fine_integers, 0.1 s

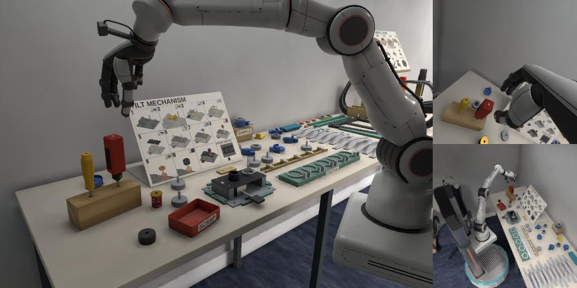R 759 295 315, 16 0 -99, 93 -34 15, 60, tips 21 26 176, 34 107 178, 9 107 178, -14 57 93, -31 56 84. Base. Camera 121 881 476, 47 -83 -31, -87 -50 1
75935,29490,31496,24947,17416,1958,5981,2076,2580,17639,3388,10672,17828,854,10710,17775,-1386,5713,9344,-3064,5574,8435,0,0,0

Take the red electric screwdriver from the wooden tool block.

77316,30425,32434,24727,18246,1414,6003,2091,2556,17640,3316,10669,17824,851,10715,17770,-1391,5703,9345,-3052,5584,8393,-12,-3,1
